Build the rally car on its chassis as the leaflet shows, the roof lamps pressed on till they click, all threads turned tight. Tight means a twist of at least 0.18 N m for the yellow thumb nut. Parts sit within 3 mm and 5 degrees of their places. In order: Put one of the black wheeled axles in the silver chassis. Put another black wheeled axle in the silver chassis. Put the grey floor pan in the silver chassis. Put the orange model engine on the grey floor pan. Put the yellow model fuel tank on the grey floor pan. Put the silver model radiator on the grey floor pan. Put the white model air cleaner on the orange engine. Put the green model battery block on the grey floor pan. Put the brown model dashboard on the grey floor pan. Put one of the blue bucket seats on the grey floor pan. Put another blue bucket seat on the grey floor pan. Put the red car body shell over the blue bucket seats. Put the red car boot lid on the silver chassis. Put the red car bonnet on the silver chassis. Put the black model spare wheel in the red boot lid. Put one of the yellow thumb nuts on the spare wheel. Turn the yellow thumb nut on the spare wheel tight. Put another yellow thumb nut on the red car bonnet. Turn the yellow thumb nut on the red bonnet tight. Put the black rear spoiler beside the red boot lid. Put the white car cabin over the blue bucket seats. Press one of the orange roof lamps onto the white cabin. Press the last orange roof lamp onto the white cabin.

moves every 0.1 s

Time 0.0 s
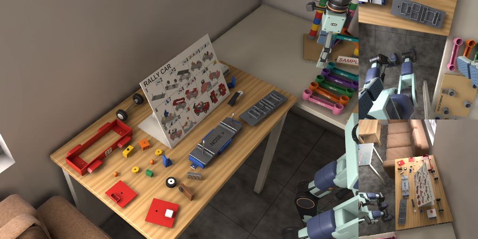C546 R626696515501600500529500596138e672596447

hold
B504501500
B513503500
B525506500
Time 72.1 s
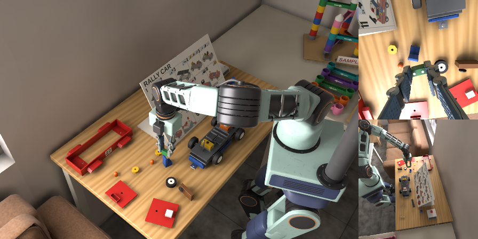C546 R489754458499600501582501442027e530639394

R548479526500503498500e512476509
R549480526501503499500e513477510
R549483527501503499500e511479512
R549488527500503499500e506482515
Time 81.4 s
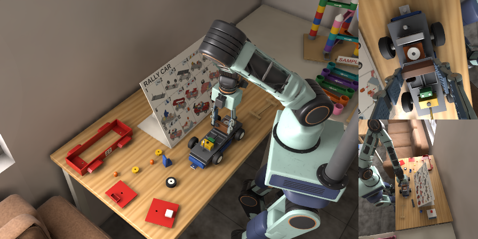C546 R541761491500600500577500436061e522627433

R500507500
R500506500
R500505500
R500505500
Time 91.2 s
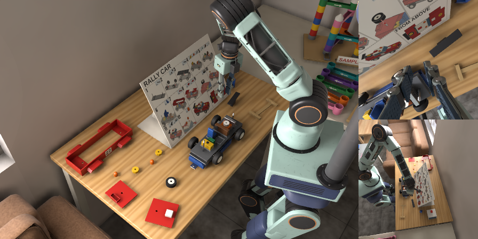C546 R548751532501600499585499553025e531622466

R521503557501511501500e497524543
R521503559501511500500
R520504557501511500500
R520506556501511500500
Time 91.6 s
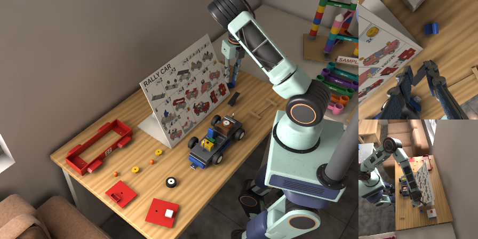C546 R558753557501600499593499538025e532633485

R518510551501509500500e509529539
R515516542501507500500e508529533
R510518529501505501500e507523524
R505516517502504501500e504515515
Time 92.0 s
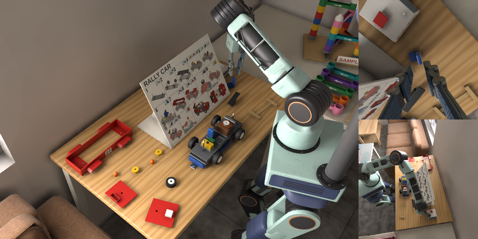C546 R564760573501600499596499528025e536646501

R502510508502502500500
R500504502
hold
hold
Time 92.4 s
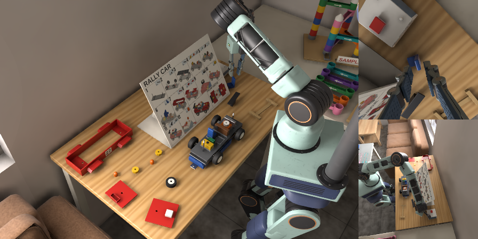C546 R565761574501600500596499527025e536648503

hold
R499507500
R500514500
R500518500
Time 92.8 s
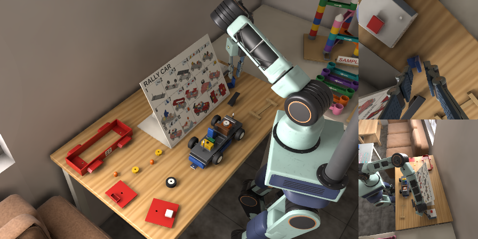C546 R564765574501600500596499527025e536649503

R500518500
R499515500
R500510500
R501505500
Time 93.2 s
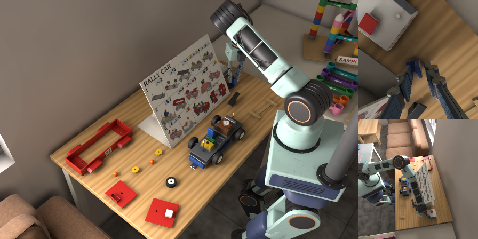C546 R564771574501600500596499527025e536653505

hold
hold
R500499500500500500475
hold
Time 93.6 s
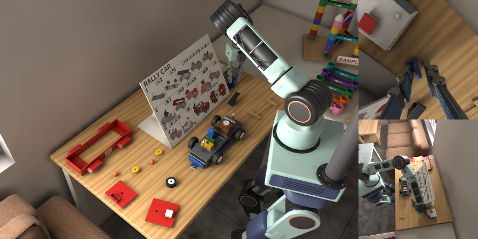C546 R564771574501600500596499527025e536653505

hold
hold
hold
hold
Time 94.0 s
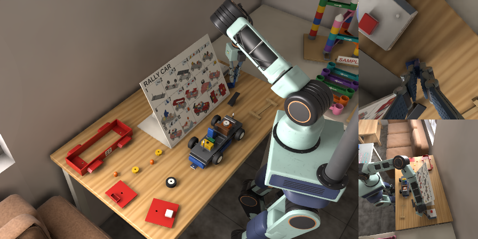C546 R564771574501600500596499527008e536653505

hold
hold
R499492500
R499481498500501500500
R498470493500505500500e496483486
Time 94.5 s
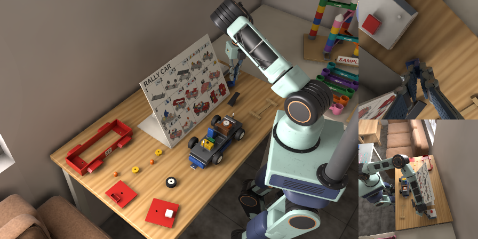C546 R564767574501600500596499527008e536650504

R496463487500510500500e493478479
R494457478499517500500e491473472
R492456470499522500500e489471465
R490468463499528500500e486477461
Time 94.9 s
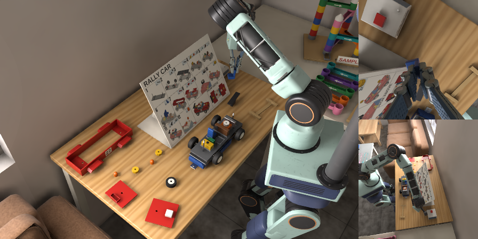C546 R562749565500600501600499504008e532639492

R488481457499533500500e483484459
R488490454499535500500e482490459
R488495453499535499500
R488497454499535499500
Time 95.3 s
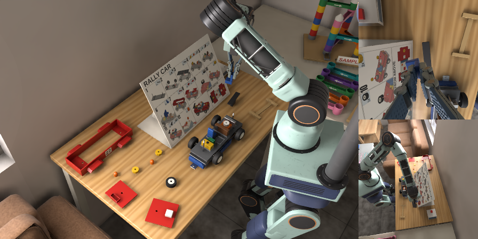C546 R556743545500600501589500454008e525633473

R488498455499535500500
R488497456499534500500e488500457
R488497454499535500500e488503453
R488497454499535500500e491503452
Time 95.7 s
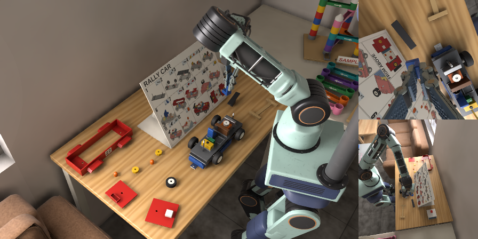C546 R550742526501600501553501415008e519632453

R488497455499534500500e494504451
R488497454499535500500e497507448
R488497454499535500500e499509446
R488497454499535500500e503511445
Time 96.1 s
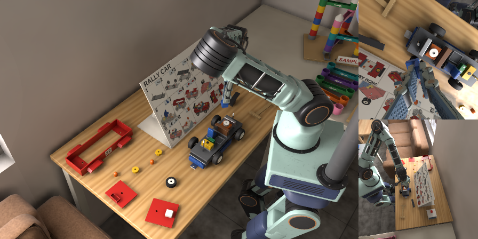C546 R544740506500600501504501400008e517634429

R488497454499536500500e507513444
R488500455499536500500e509516444
R488504456499534500500e512519447
R491512463499528500500
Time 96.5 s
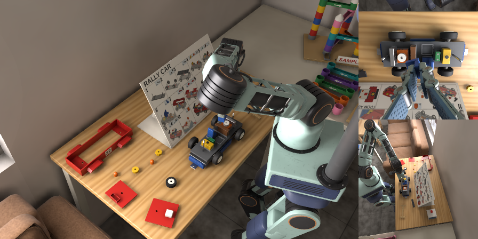C546 R538740486500600501453501412008e521642404

R493520473500521500500
R495527486499513500500
R498529496
R499525500
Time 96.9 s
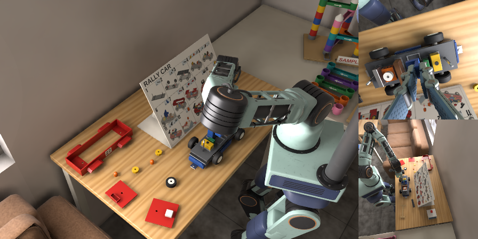C546 R536751479501600500436500424008e521648398

R500517500e492510504
R501508500
hold
hold
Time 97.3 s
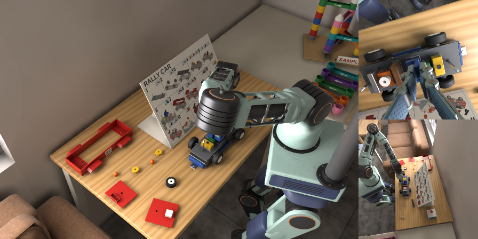C546 R536756479500600500436500423008e518651400

hold
R499503500
R499507500
R500507500
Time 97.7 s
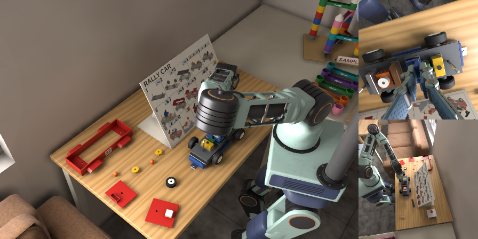C546 R536758479500600500436500423008e518652400

R501506500
R501505500501500501500
R501505500
R500503500500500500500
